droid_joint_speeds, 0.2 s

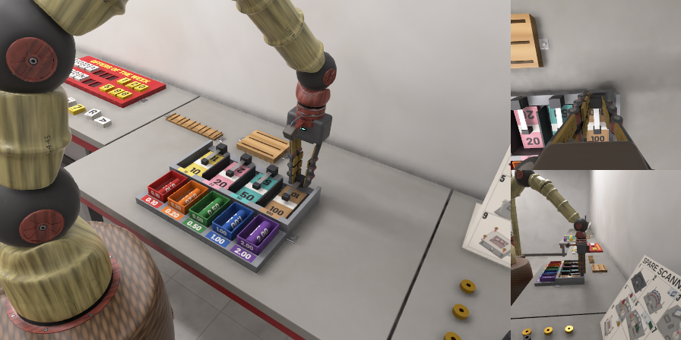R joints -7 13 33 90 0 44 -18, 593 69 54, 1 0 -100, 42 -91 0, 23. Torso joints 191. Base. Camera 93 -507 630, 43 68 -60, 86 -51 4

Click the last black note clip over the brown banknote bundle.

[-0.01, 0.05, 0.04, 0.00, 0.00, -0.09, 0.01, 0.90, 0.000, 0.000, 0.000, 0.00]
